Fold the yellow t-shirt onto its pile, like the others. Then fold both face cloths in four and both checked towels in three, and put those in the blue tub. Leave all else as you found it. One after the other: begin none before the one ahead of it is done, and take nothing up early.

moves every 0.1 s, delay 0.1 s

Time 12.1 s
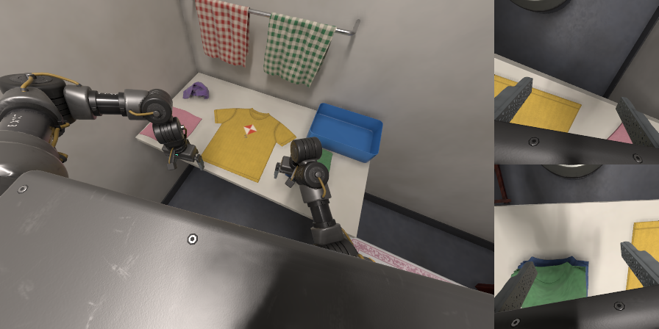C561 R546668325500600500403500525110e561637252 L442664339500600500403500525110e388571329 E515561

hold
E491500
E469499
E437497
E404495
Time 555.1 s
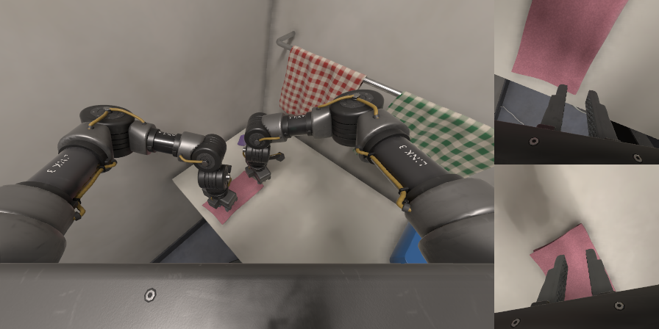C556 R513667344504599510549507413025e563570329 L480666312504600496586495449026e422577325 E500556

hold
hold
hold
R501500497500503501500 L498500503499497500500
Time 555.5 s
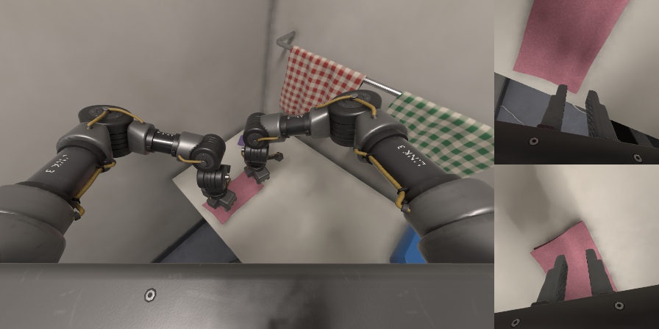C556 R512667344504599511549507413025e562570329 L480666312504600496586495449026e421577325 E500556

R502500494500505502500 L496500506499494500500e495494501
R503500492500508503500 L494500509498491499500e493488502
R503499490500511505500 L492500512497489499500e490490501
R503500488500513506500 L491500515497487499500
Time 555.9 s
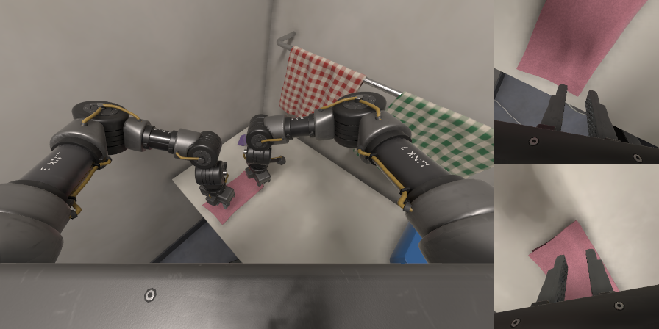C556 R513666340501599510537509408025e567572329 L478666316505600494592493460026e418574325 E500556

R503500487500515506500 L492499516496485499500
R502499488500515506500 L492499515496484499500
R501500489500515506503 L493500515496484500503
R499500489500515506500 L495500514496485499500
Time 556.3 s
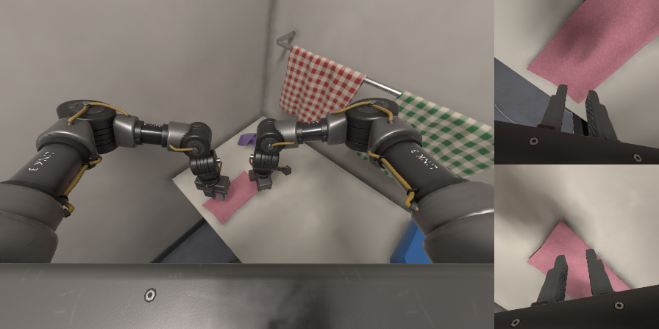C556 R514666335494599511515512402029e575575327 L474666323508599489598490483027e413574324 E500556

R499500489500515506500 L496500513496485499500
R498500490500515506500 L497500512497485499500
R496500492500515506500 L499500512497485500500
R495500493500514505500 L500500510496484500500
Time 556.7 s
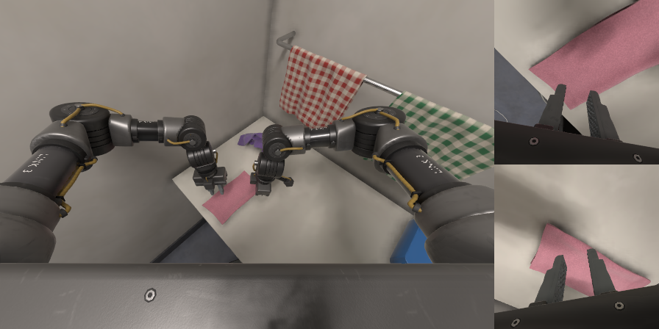C556 R513666331488598513491512401028e579579326 L473666328512598486599489507029e411574323 E500556

R494501493500514505500 L502500508497484500500
R493502494499514504500 L503502508497484501500
R492503494498513503500 L504504507497484502500
R491505495498512502500 L505505508498484502500
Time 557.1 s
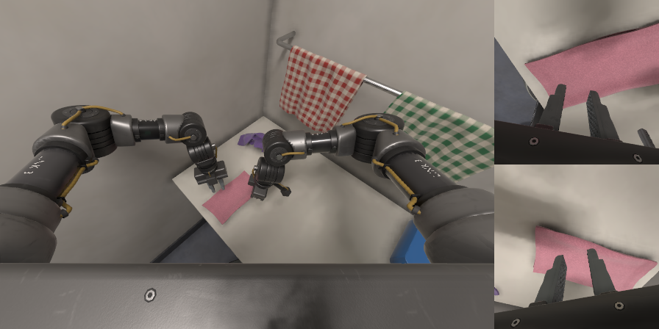C556 R510667328485598515470510405028e579583325 L474667332515598484595491531029e412576323 E500556

R490506496499512502500e489505499 L505506508498485502500
R488507496499513502500 L506507508497485502500
R487509496498513502500 L506509508497484502500
R486511497498512502500 L507510509498484502500
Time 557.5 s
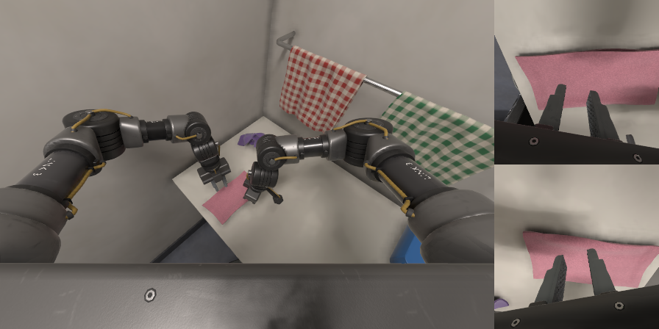C556 R505670327485598515452506412028e574586324 L476670336515597484585495553029e415579323 E500556

R485511498499512503500 L508510509498485503500
R486510499499511502500 L507510508498486503500
R487509500499510502500 L507510506498487502500
R489507500499508502500 L505508505499490501500
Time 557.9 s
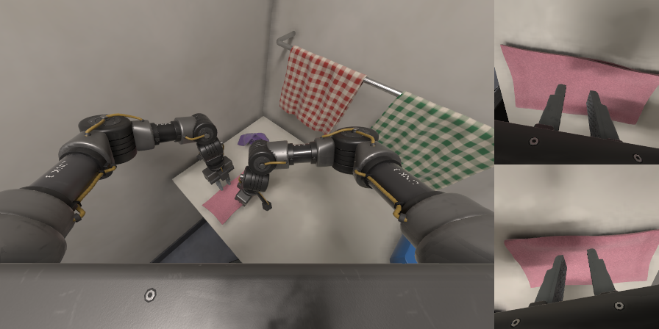C556 R499675326485598516438503422028e568591321 L479675339515597484571500570029e421583323 E500556

R491505500499506501500 L503505504499493501500
L502502502
L501501500500499500500
hold
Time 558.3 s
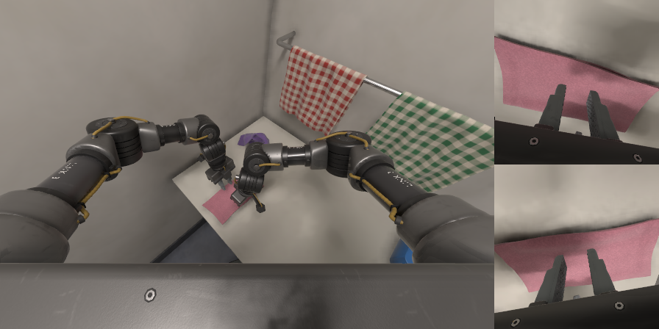C556 R497676326485598516434502425028e566593321 L480676340516597484567502574029e423584323 E500556

R500500499
hold
hold
R499510500 L500510500
R498521499499500499500 L499520500501500501500
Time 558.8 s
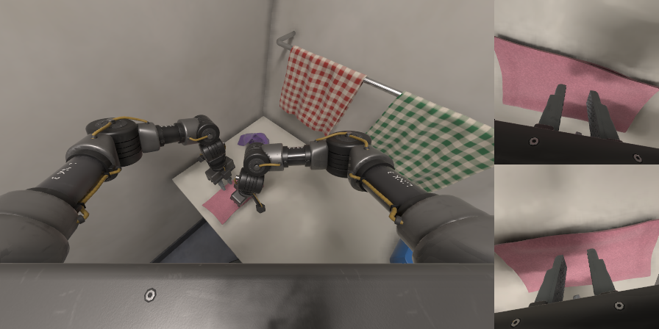C556 R496677326485598516434502425028e566594320 L480677340516597484567501574029e423585322 E500556

R498525499498500499500 L499524499502499502500
R498522499499500499500 L499522499502500502500
R499513499 L500514499
R500504500 L500504500501500500500
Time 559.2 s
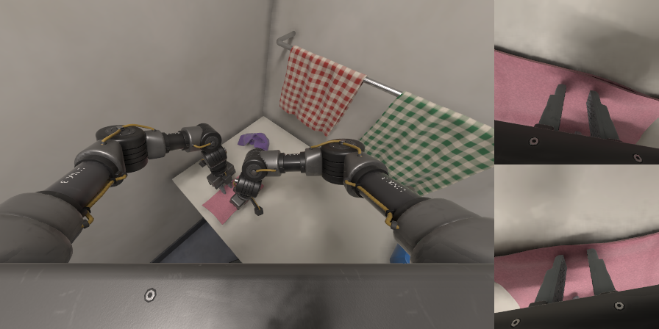C556 R496687326486598514434501425028e564598317 L480686340513598486567502575029e426590321 E500556

hold
hold
R500501500
R500502500 L500502500
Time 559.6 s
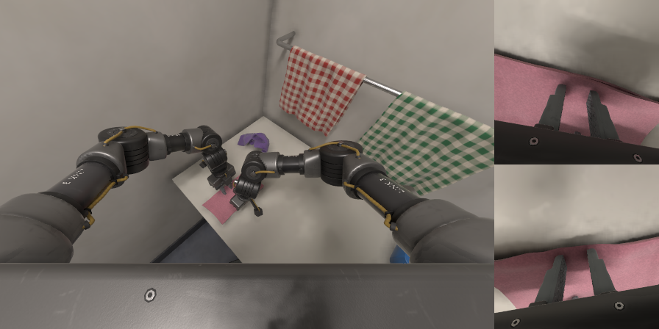C556 R496687326486598514434502425028e564598318 L480687340514598486567501575029e425590321 E500556

hold
R500502500
R500502500499500500500 L500502500
hold
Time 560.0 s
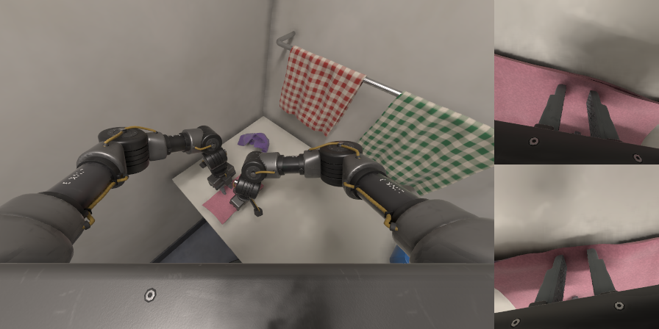C556 R496687326486598514434501425028e564598318 L480687340514598487567501575029e426590321 E500556

R500503500
L499503500
R500502500500500500497 L499503500500500500496
L500502500
R500503500500500500497
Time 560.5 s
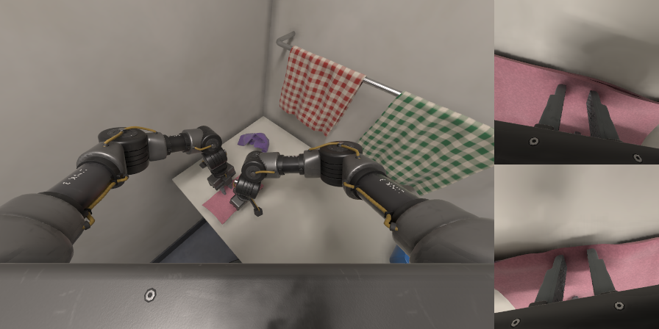C556 R495687326486598514434501425025e563598318 L480687340514598487567501575025e425590321 E500556

R501503500500500500497
hold
L500503500
R501503500499500499497 L499503500499500500495
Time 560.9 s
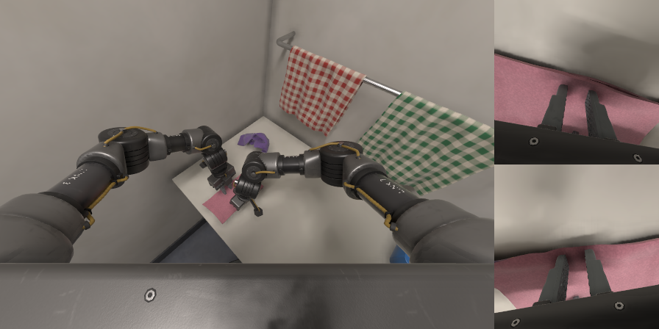C556 R496687326486598514434501425023e564599318 L480687340514598487567501575025e426590321 E500556

hold
R500503500500501500495 L499503500500500500495
hold
R500503500499500500494 L499502500500500500494
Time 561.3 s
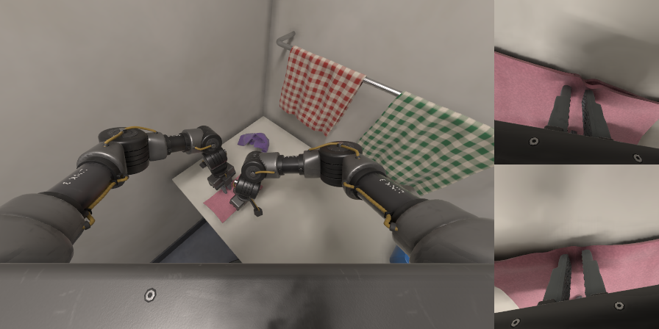C556 R496687326486598514433502426016e563599318 L480687340514598487567501575016e425590321 E500556

hold
R501503500500500500497 L499503500500499501497
hold
L499503500500500500500
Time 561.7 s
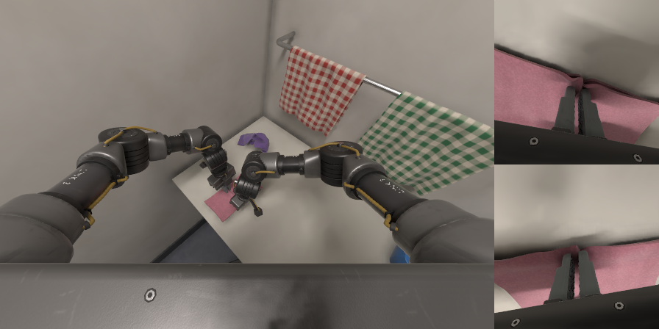C556 R496687326486598514433501425007e564599318 L480687340513598487566501575007e426590321 E500556

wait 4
L499502500
hold
L499503500
hold
hold
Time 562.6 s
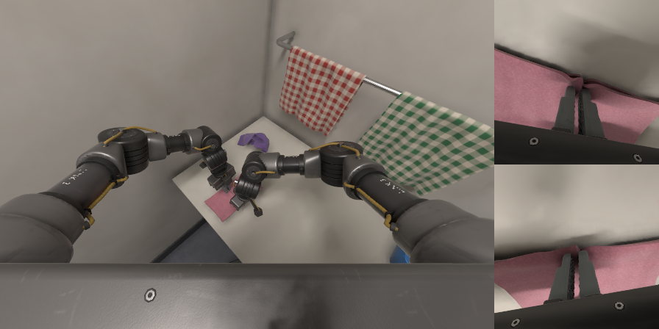C556 R495687326486598514433501425007e564599318 L480687340514598487566501575007e425590321 E500556

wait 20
R501504500
hold
R501503500
hold
hold
hold
hold
hold
hold
hold
hold
hold
hold
hold
hold
hold
R501504500
hold
R501503500
hold
L499503500
hold
hold
hold
hold
hold
R501499500 L499498500
R501493500 L499492500499500500500
R501485499500500500500 L500485500499500500495
R501477499501500501495 L500479499499500499500
